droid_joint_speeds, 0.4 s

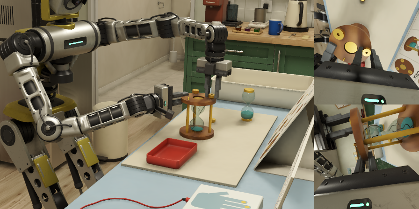R joints 33 7 -39 88 -93 35 35, 502 130 939, 31 95 0, 0 0 -100, 12. L joints 102 13 -103 42 -74 92 123, 600 151 965, -1 0 -100, 100 9 -1, 23. Torso joints 349. Base. Camera 1401 -1405 1451, -53 80 -29, 83 56 3

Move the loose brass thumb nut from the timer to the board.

[0.00, 0.00, 0.00, 0.00, 0.00, 0.00, 0.00, 1.00, 0.04, 0.01, -0.06, 0.01, 0.06, -0.02, 1.64, 1.00, 0.000, 0.000, 0.000, 0.000]
